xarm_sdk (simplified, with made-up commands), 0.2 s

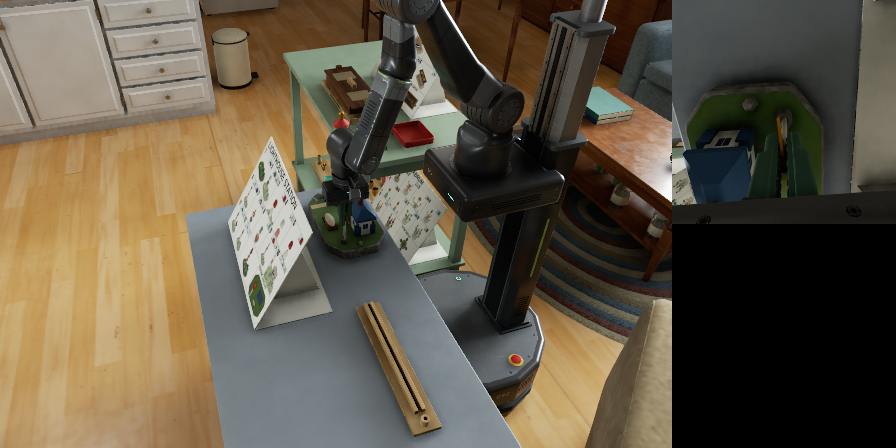R 458 20 853, 1 -2 -100, 100 1 1, 5. Base. Camera 813 1058 1739, -24 -74 -63, -95 31 -1
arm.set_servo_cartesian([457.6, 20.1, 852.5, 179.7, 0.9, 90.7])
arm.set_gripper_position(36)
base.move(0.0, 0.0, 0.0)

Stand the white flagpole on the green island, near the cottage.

arm.set_servo_cartesian([457.3, 21.9, 847.0, 179.7, 0.5, 90.7])
arm.set_gripper_position(0)
base.move(0.0, 0.2, 0.0)
